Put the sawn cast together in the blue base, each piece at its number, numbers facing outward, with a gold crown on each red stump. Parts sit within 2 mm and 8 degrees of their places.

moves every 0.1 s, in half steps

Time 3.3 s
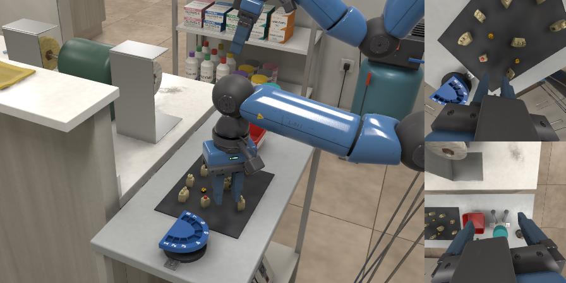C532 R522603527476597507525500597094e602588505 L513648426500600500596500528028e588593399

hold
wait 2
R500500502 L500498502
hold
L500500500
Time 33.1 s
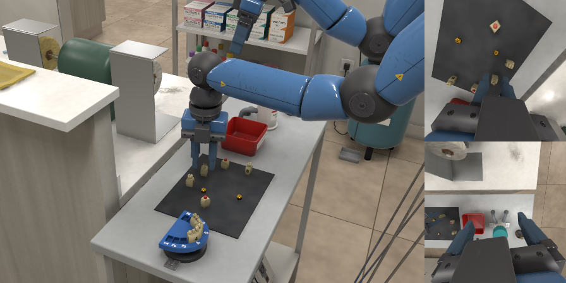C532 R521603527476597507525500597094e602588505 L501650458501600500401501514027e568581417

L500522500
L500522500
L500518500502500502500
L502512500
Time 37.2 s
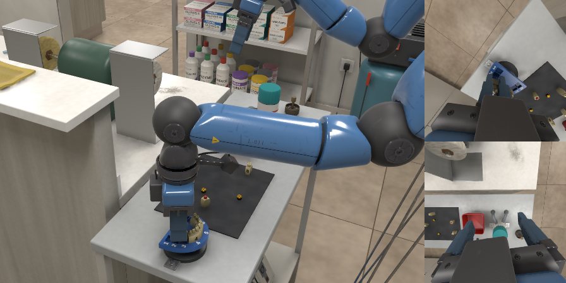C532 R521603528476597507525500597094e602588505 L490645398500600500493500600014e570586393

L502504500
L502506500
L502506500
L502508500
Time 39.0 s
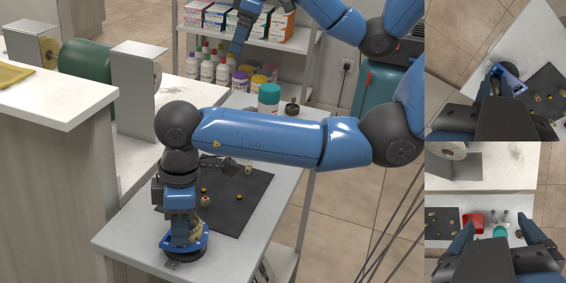C532 R521603528476597507525500597094e602588505 L490646398500600500493500600021e570587393

L500468500
L502470502
L502482502
L505494514500496500500
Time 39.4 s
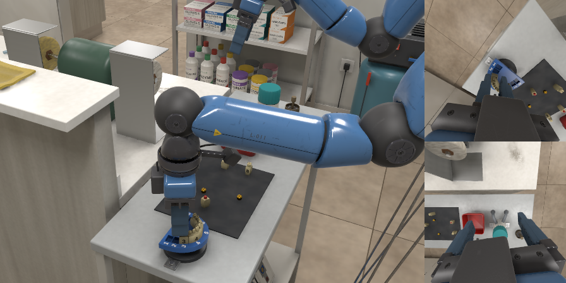C532 R521603528476597507525500597094e602588505 L491641398500600500493500600021e570587393

L511498533500488500500
L519498556500478500506
L525498578500470500500
L528498593502466500500
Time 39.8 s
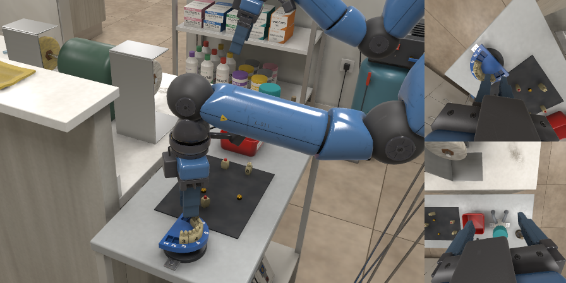C532 R521603527476597507525500597094e602588505 L495640412500600500474500597021e573588397

L532500597502464500500
L532502597500464500500
L532504597500464500500
L532508597502462500500
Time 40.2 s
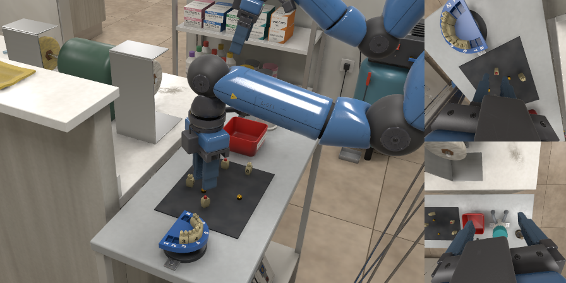C532 R521603528476597507525500597094e602588505 L502641434500600500449500586027e576588404

L532512599502462500500
L530514597500462500500
L532516597500464500500
L529518589502466500500
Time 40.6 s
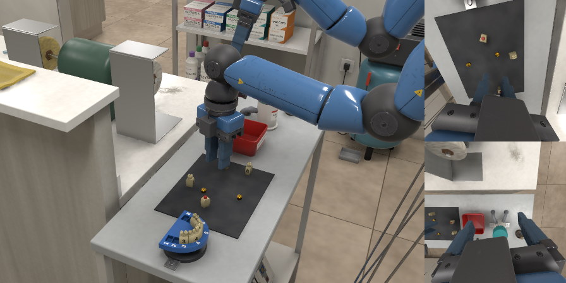C532 R521603528476597507525500597094e602588505 L509645456500600499427500568027e577587411

L524516574502472500500
L518514552502480500500
L510510529502488500500
L505506510
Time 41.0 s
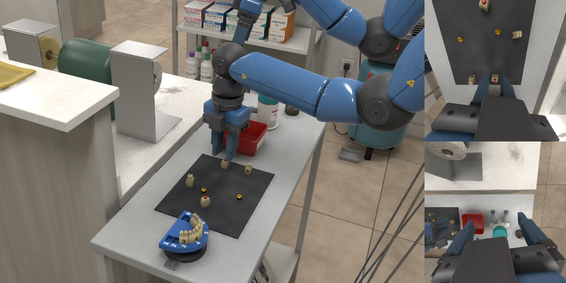C532 R521603528476597507525500597094e602588505 L512648466500600500418500558027e576585417

hold
L500500500500500500500
hold
hold
L500502500
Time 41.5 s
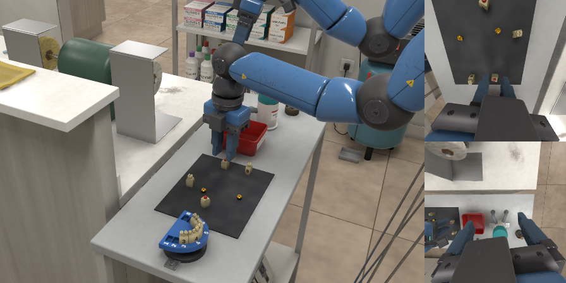C532 R521603528476597507525500597094e602588505 L512648466500600500418500558027e576585417

L500508500
L500514500
L500520500
L500522500
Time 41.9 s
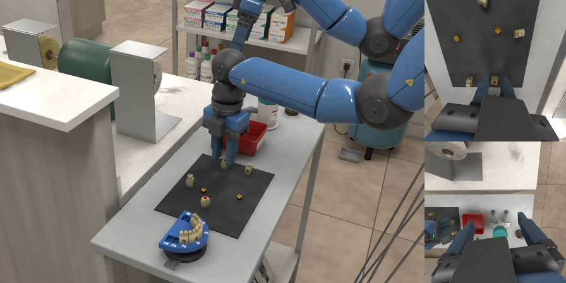C532 R521603527476597507525500597094e602588505 L512652466500600500418500558027e576585417

L500522500
L500518500
L500512500
hold
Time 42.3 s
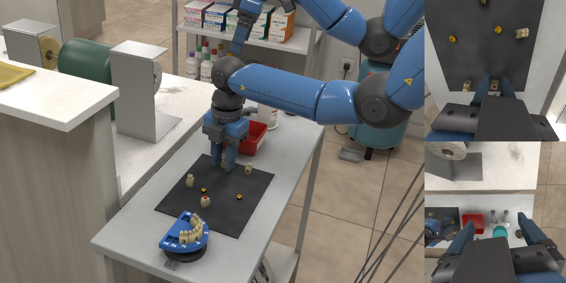C532 R521603528476597507525500597094e602588505 L512655466500600500418500558027e575584418

hold
L500498500500498500481
hold
hold
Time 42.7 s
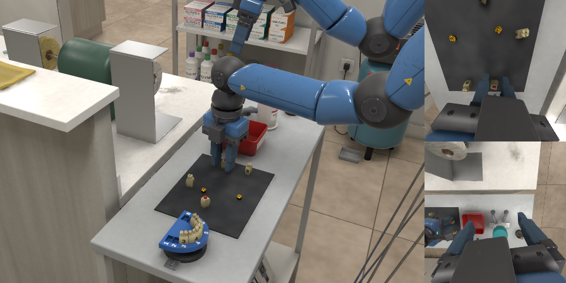C532 R521603528476597507525500597094e602588505 L512655466500600500418500557027e575584418

L502500500
hold
hold
hold
L500500500500500500494
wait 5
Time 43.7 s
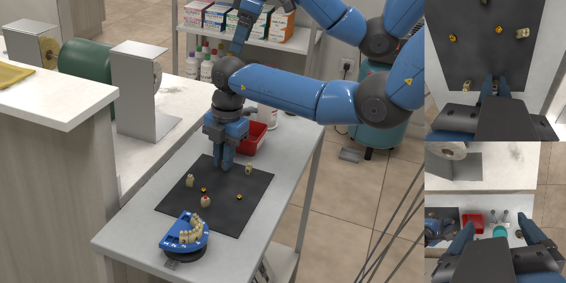C532 R521603528476597507525500597094e602588505 L512655466500600500418500557015e575584418

L500488498500502500500
L498474496500504500500
L495458486500514500500
L489448469500528500500
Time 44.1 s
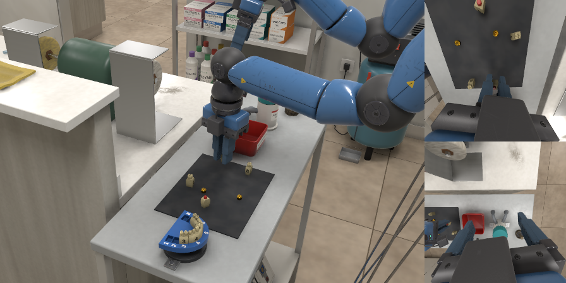C532 R521603528476597507525500597094e602588505 L511648464499600500423499564015e576585416

L481444444500548498500
L472448423500566498500
L467462411500576500500
L466478405498582500500
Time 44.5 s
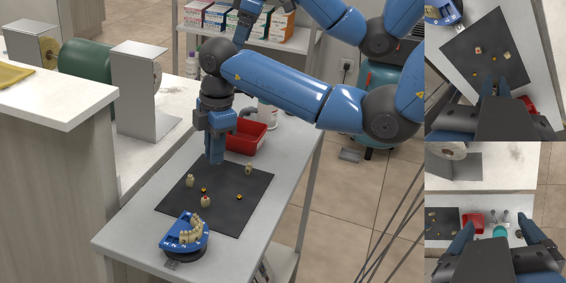C532 R521603527476597507525500597094e602588505 L505638446500600501464499593015e576587410

L466492403498584500500
L466500405500584502500
L466510407500584502500
L466518409498582500500
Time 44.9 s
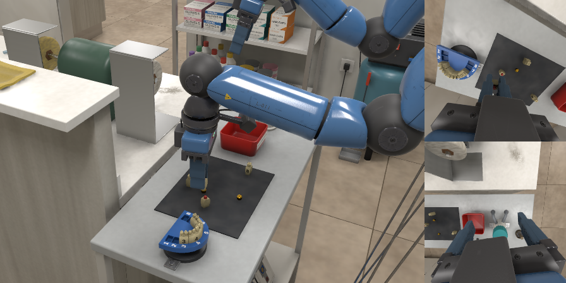C532 R521603528476597507525500597094e602588505 L498639425500600501527499596015e574588403

L471522421498572500500
L477520438500558502500
L485516461500536502500
L494512481498518500500
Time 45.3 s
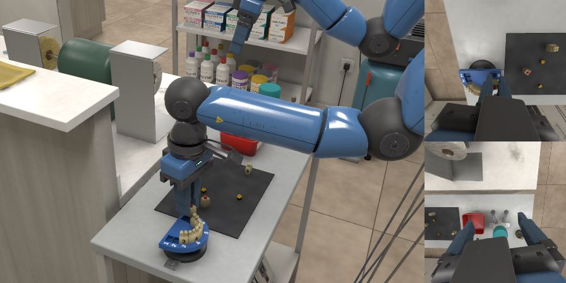C532 R521603527476597507525500597094e602588505 L493644413500600501560499580015e572587398

L499504494498508500500
hold
L502500500
hold
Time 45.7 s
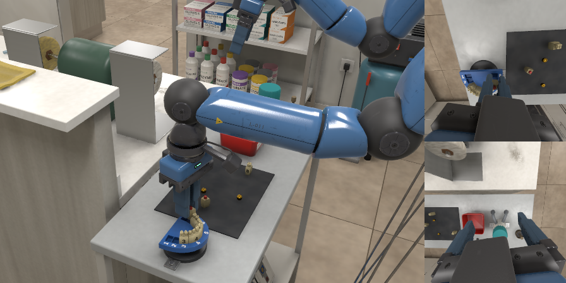C532 R521603528476597507525500597094e602588505 L493644413500600500561500579015e571587398

L500500500
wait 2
L502500500
L502502498
L502506498
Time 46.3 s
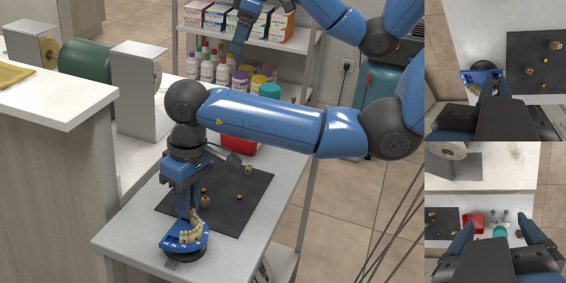C532 R521603528476597507525500597094e602588505 L493644413500600500561500579015e572587398

L500506498
L500508500
L500508500
L500508500
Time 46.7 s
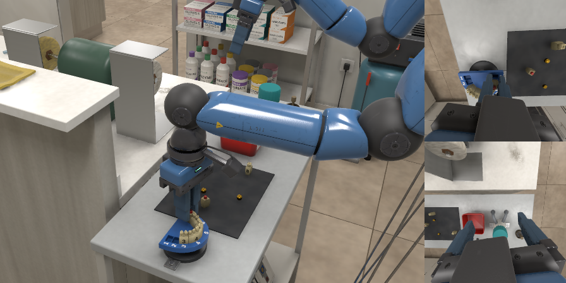C532 R521603527476597507525500597094e602588505 L493646413500600500561500579015e572587398

L500506500
L500504500
L502504500
hold
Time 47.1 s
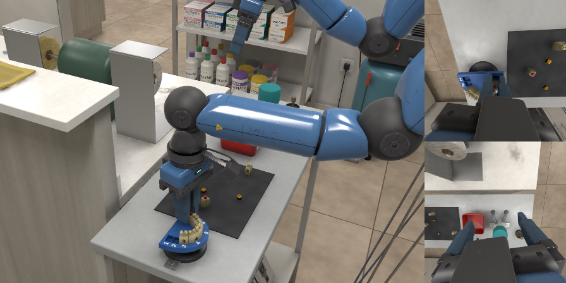C532 R521603528476597507525500597094e602588505 L493647413500600500561500579015e572587398

hold
L500502500500500500510
L500502500500500500507
hold
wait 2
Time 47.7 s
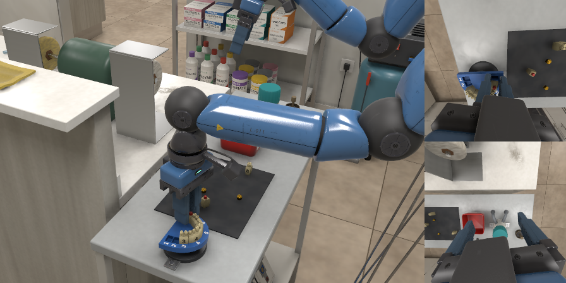C532 R522603528476597507525500597094e602588505 L493648413500600500561500579022e572587398

hold
L502494500
L502484500
L500474500
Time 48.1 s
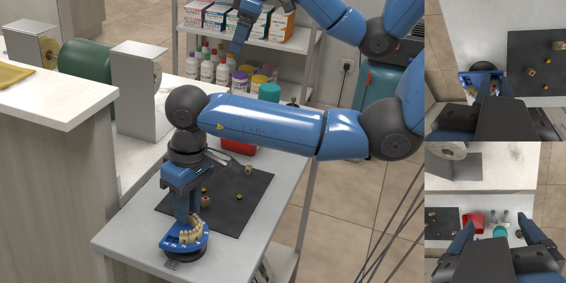C532 R521603528476597507525500597094e602588505 L493646413500600500561500579022e572587398

L500468500
L500470502
L501484508
L506494529
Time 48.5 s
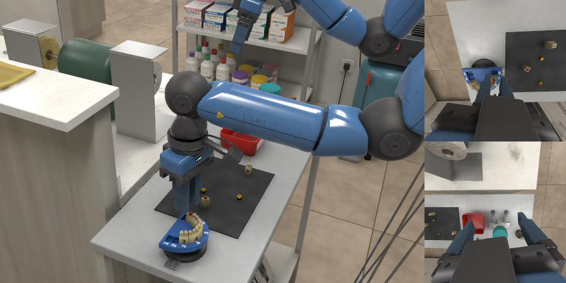C532 R521603527476597507525500597094e602588505 L493641413500600500561500579022e572587398

L511498555
L517504582
L519512604
L521520606
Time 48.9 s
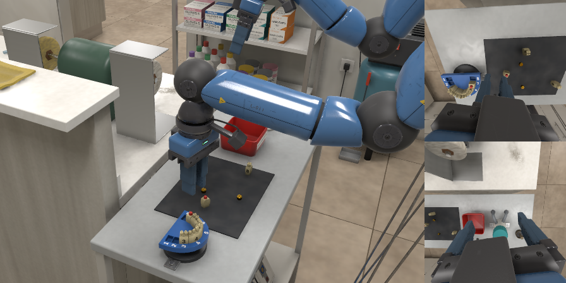C532 R521603527476597507525500597094e602588505 L497642430500600500561500579022e572586404

L518526592
L513524565
L507520535
L503512514
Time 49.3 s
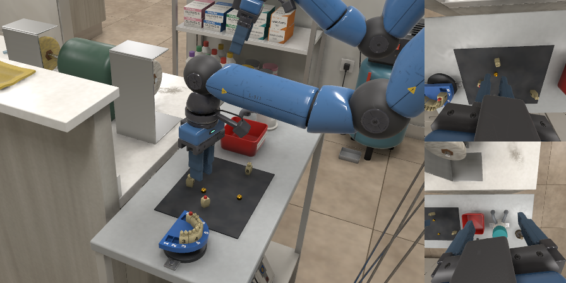C532 R521603528476597507525500597094e602588505 L499647446500600499561500579022e571585410

hold
L500500500
hold
hold
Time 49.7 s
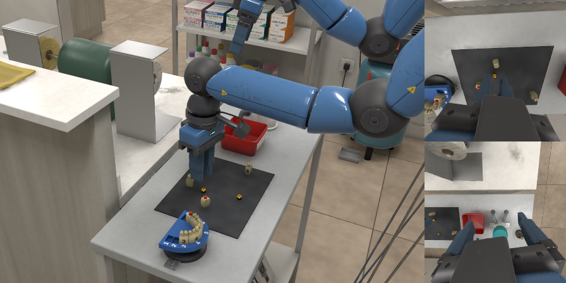C532 R521603527476597507525500597094e602588505 L500648446500600500561500579022e571585410

L500504500
L500510500
L498518500
L500524498
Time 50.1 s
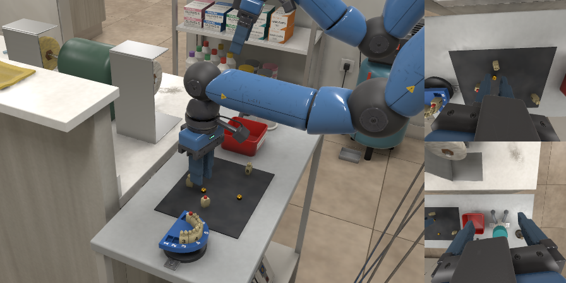C532 R521603528476597507525500597094e602588505 L499651446500600500561500579022e571584411

L500528498
L500530500
L500522500
L502514500
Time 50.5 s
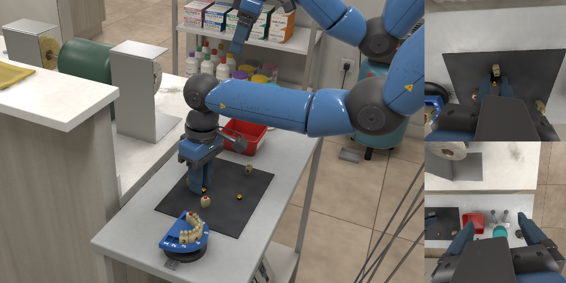C532 R521603528476597507525500597094e602588505 L499656446500600500561500579022e570584411

L502506500
L500502500
hold
L500500500500500500486
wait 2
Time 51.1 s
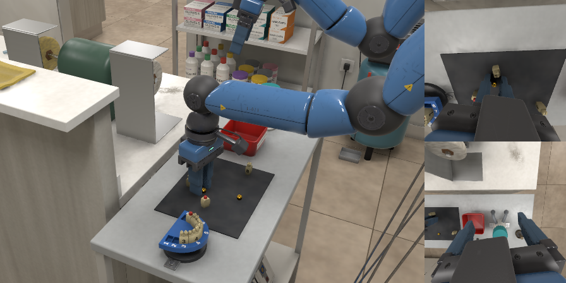C532 R521603528476597507525500597094e602588505 L499657446500600500561500579022e570584411

hold
hold
hold
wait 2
L500486498
